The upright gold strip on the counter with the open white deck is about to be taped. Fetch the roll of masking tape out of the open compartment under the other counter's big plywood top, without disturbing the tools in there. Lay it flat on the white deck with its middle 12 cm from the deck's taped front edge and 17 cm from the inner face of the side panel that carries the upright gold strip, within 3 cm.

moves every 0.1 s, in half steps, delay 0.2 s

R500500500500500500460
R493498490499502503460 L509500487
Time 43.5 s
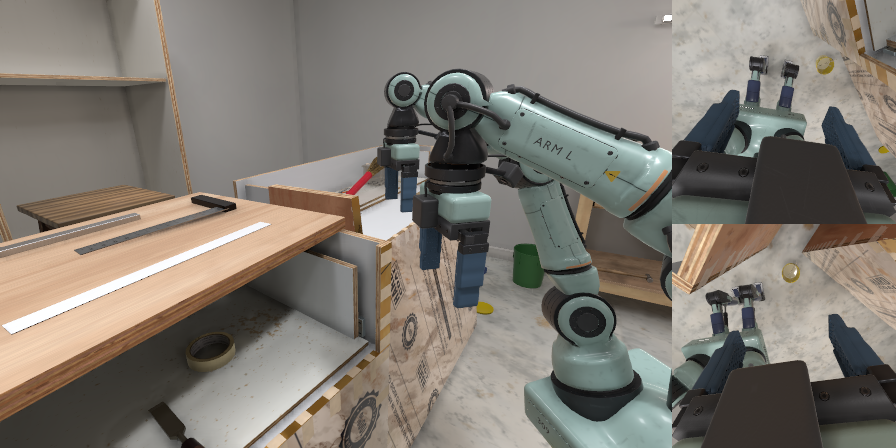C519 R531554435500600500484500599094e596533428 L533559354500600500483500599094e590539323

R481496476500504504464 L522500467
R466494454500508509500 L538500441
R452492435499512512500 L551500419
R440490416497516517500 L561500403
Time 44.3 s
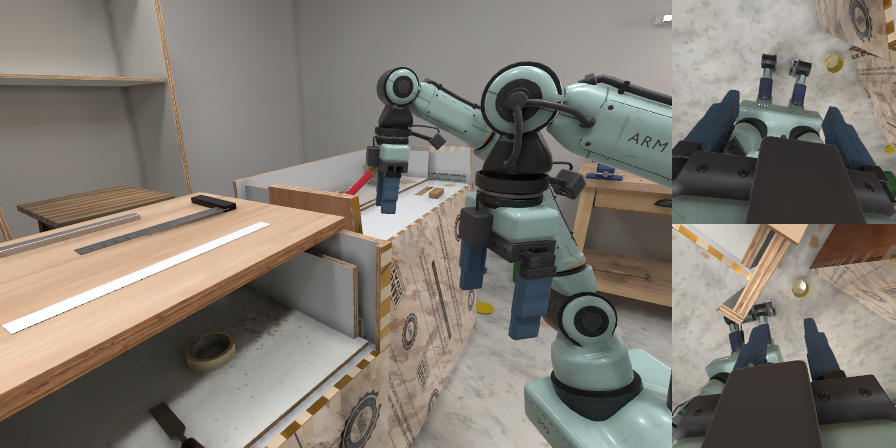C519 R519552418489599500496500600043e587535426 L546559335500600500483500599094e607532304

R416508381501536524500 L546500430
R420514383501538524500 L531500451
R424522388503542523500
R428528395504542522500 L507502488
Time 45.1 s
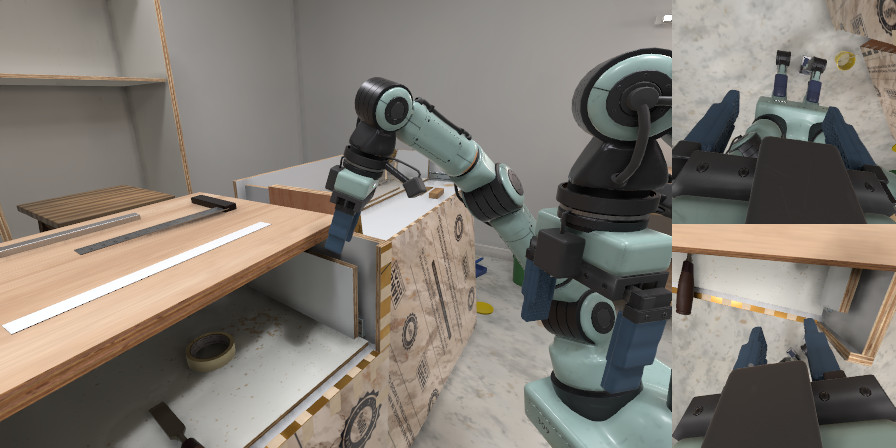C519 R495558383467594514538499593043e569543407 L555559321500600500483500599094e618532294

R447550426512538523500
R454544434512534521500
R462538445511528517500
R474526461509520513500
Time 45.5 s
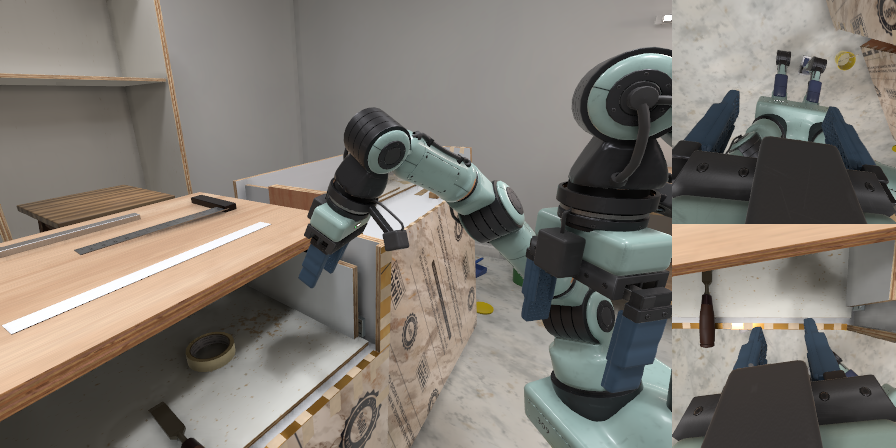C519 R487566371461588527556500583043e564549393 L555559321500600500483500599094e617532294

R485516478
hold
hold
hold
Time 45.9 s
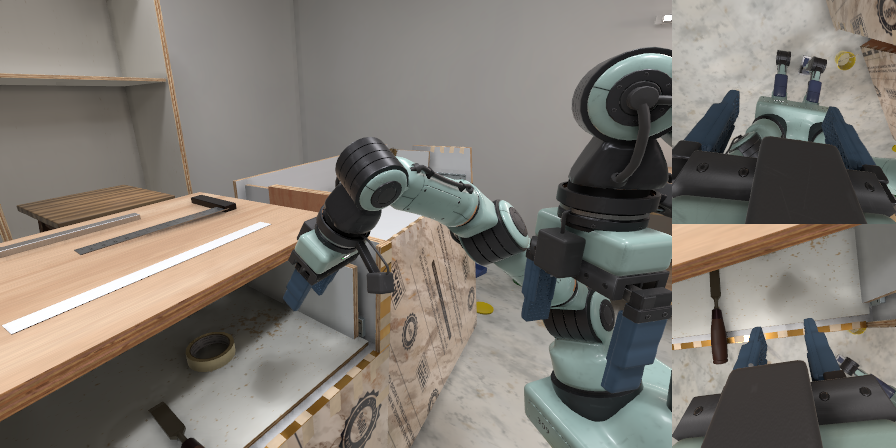C519 R483569366459585534563500577043e562553386 L555559321500600500483500599094e617532294

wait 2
R496504497500498500500
R492510493503498501500
R486520489505496502500
R479530484506494504500
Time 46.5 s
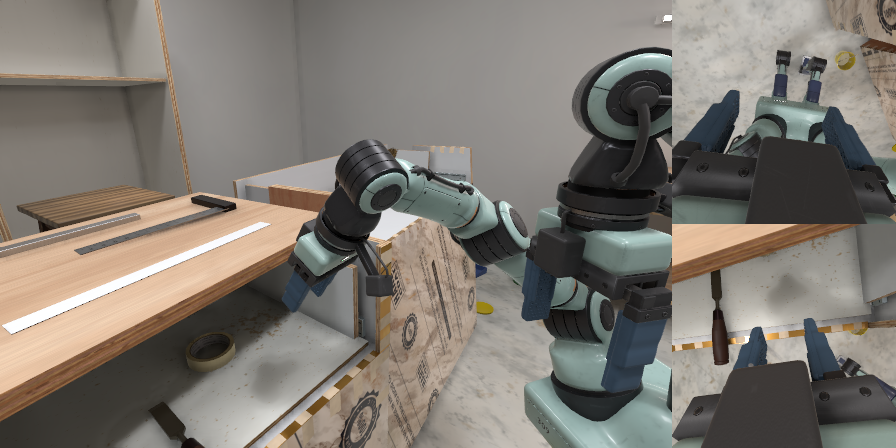C519 R483570366458584534563500578043e562554385 L555559321500600500483500599094e617532294

R471540481509492505500e496508488
R465550479510492506500e499508485
R461558479512492507500e499510480
R457568481512490507500e497512481
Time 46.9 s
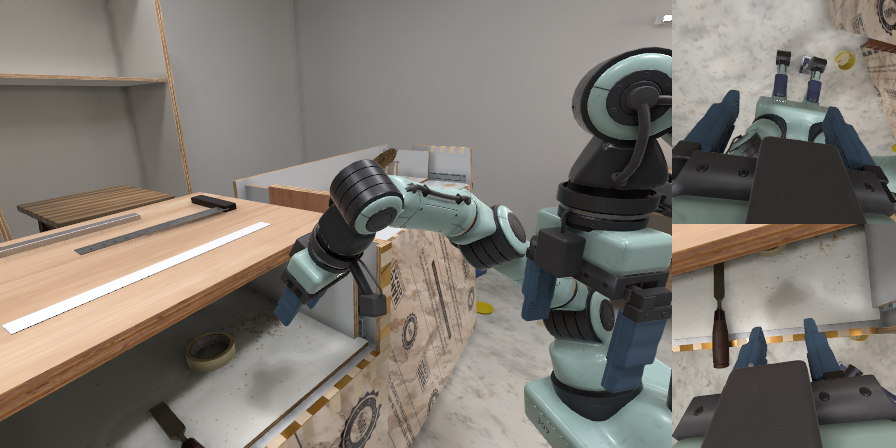C519 R479575363455582536560498580043e561555384 L555559321500600500483500599094e617532294

R455576486512490507500e496512479
R453582494512490507500e496510479
R453584503512492507500e498512479
R451584513512494507500e498512479
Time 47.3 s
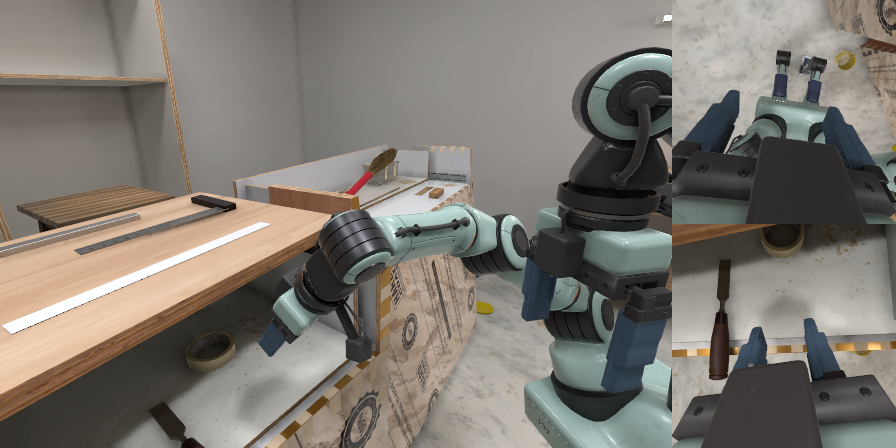C519 R472587361450577539556494582043e560557380 L555559321500600500483500599094e617532294

R450582525511496508500e500512478
R452576537510498511500e503508479
R455568549510498511500e505508478
R456556560509500513500e507506479
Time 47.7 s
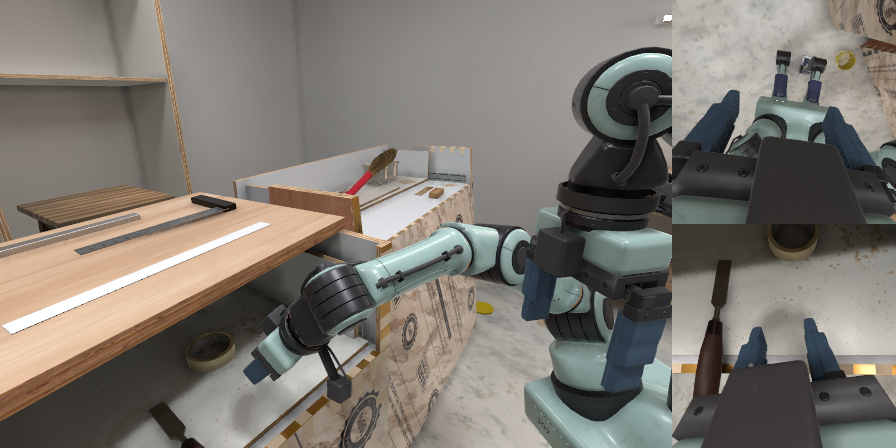C519 R464600364446572543554491583043e560559377 L555559321500600500483500599094e617531294

R460542569507502514500e507504479
R461528575506504517500e508504480
R465514578504506518500e509502482
R469502578504506518500e507502483
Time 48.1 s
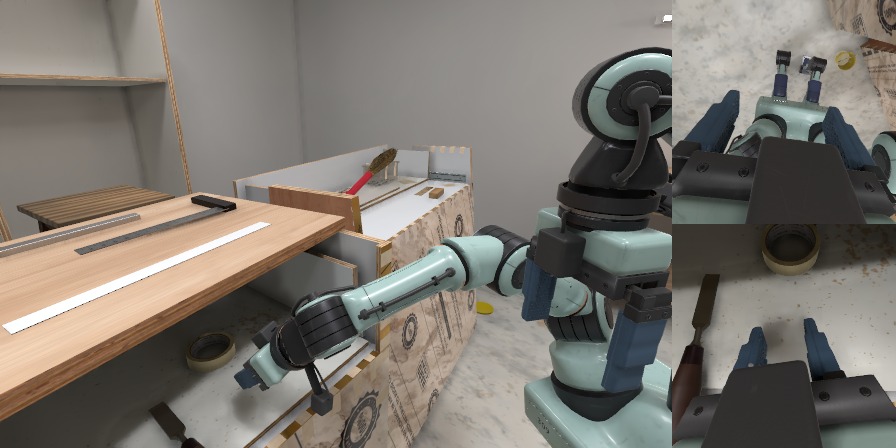C519 R457608374441566546556492583043e561560373 L555559321500600500483500599094e617532294

R474490573503506519500e508500485
R478484569503506519500e508500485
R481478561502506517500e509500487
R486476552503504514500e507500488
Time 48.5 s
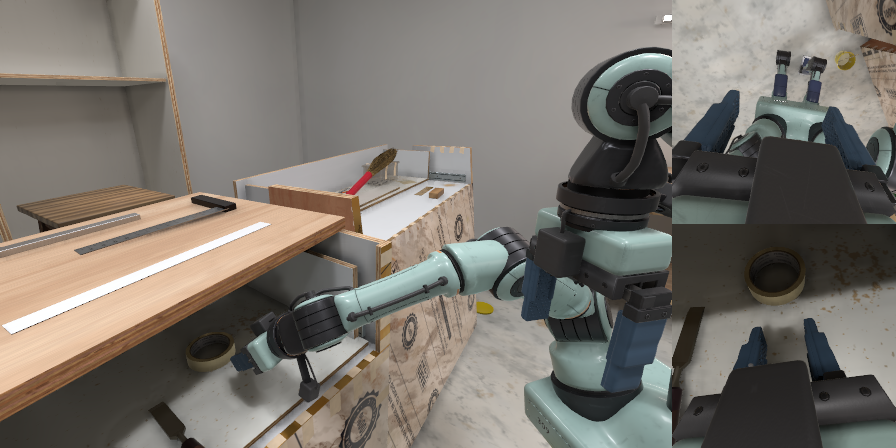C519 R453608385436559549559496581043e562560371 L555559321500600500483500599094e617532294

R489480541502504513500
R494484528
R497490517501502506500
R498494510
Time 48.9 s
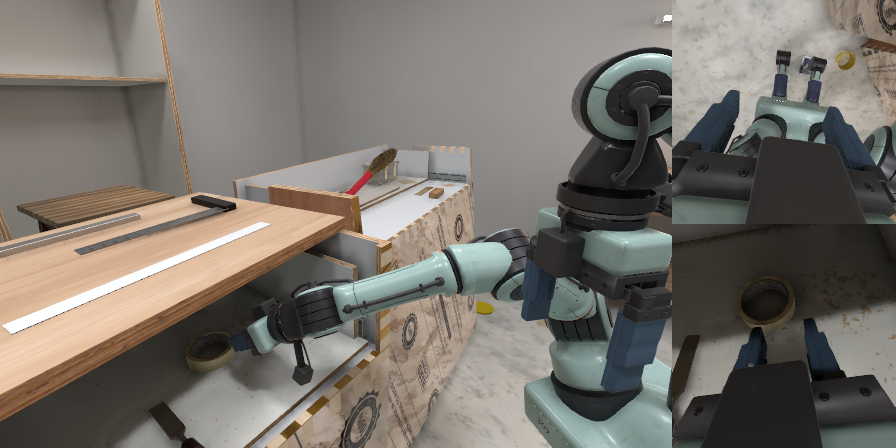C519 R451604392433554551561500579043e563560370 L555559321500600500483500599094e617532294

hold
hold
hold
R488508512504500504500
R475516526508500507500
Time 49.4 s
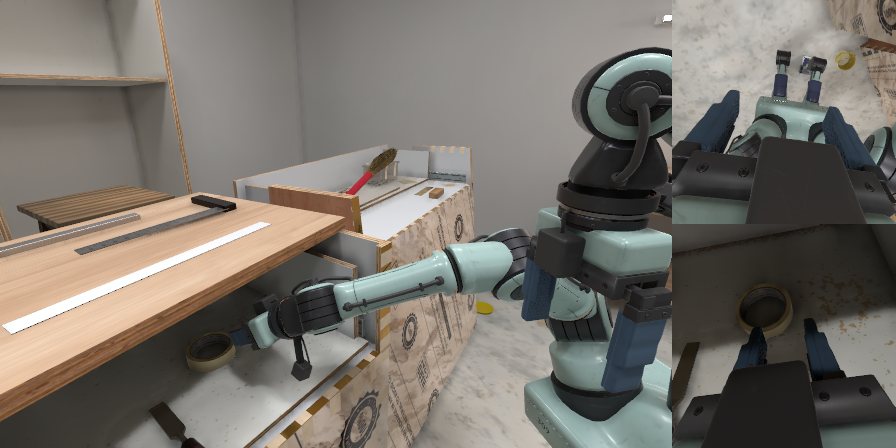C519 R450603394433553552561500579043e564560370 L555559321500600500483500599094e617532294

R455526545
R438534555504500503500
R431540559496500496500
R433546553490500489500
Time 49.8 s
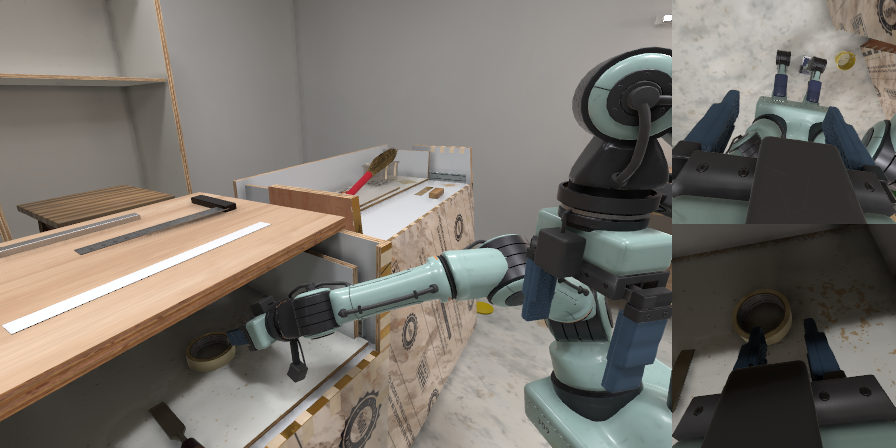C519 R446606398431549553561499579043e559565371 L555559321500600500483500599094e617532294

R448544544488500486500
R462540532488500484500
R477532520489498487500
R484524512490498489500
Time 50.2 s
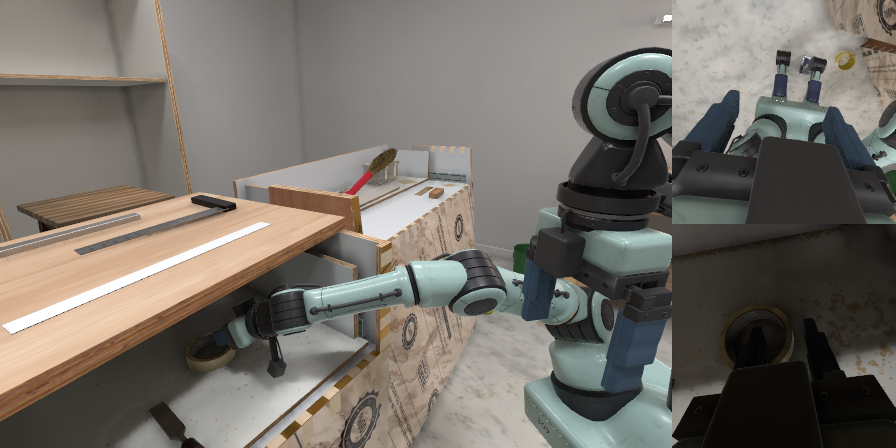C519 R436613406435555552562499579043e548576382 L555559321500600500483500599094e617532294

R492514506
hold
hold
R500500500500500500460
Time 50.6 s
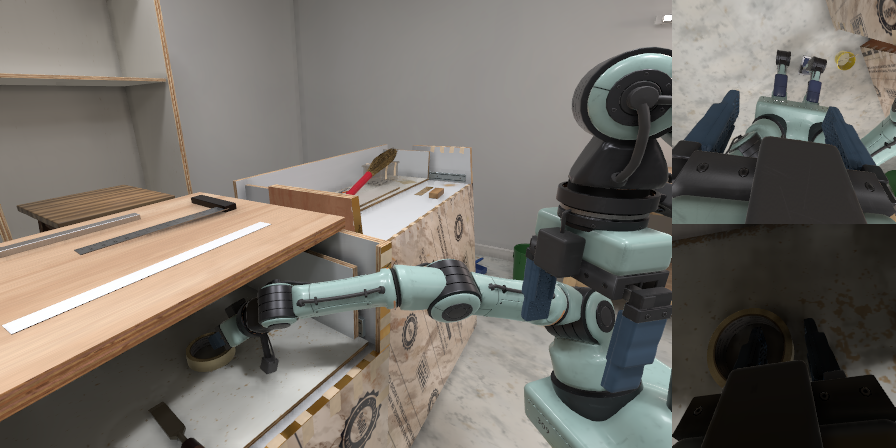C519 R434617408437561548561500579043e545581387 L555559321500600500483500599094e617532294

R500500500500500500460
R499500503500500500468
hold
hold
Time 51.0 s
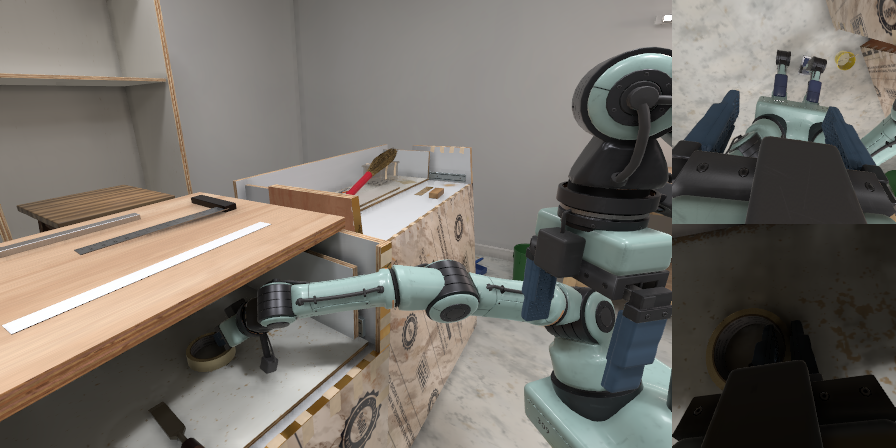C519 R434617408437561548561500579014e545581387 L555559321500600500483500599094e617532294

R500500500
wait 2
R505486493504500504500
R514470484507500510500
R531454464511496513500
